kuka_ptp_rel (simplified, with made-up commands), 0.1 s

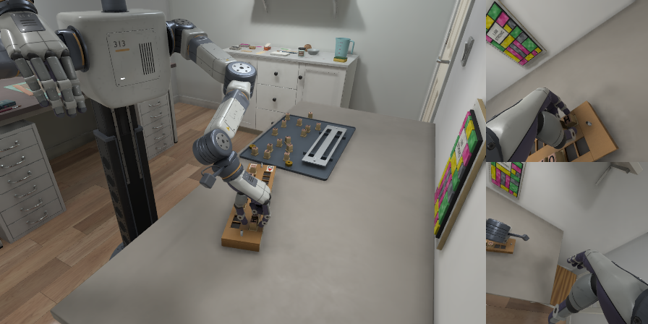R joints 99 74 -63 119 -97 93 -137, 469 -328 1261, 0 0 -100, 100 0 0, 96, tips 15 -12 123, 21 106 124, 4 106 125, -13 107 122, -28 104 102. L joints 74 -2 -95 57 41 -82 100, 659 -33 910, 0 0 -100, -85 -52 0, 15, tips 15 -25 124, 15 -68 125, 7 -43 72, -10 -41 62, -21 -40 57. Torso joints 770. Base. Camera 1046 -487 1434, -59 63 -50, 73 69 1

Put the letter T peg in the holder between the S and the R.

R: PTP_REL {A1 0.03, A2 -0.08, A3 0.00, A4 0.02, A5 -0.02, A6 0.07, A7 0.08}
L: PTP_REL {A1 1.05, A2 2.19, A3 0.69, A4 3.85, A5 0.33, A6 -1.25, A7 -0.50}
L: GRIP(15.2)
L: SET_little({little_x -0.5, little_y 0.2, little_z 1.4})
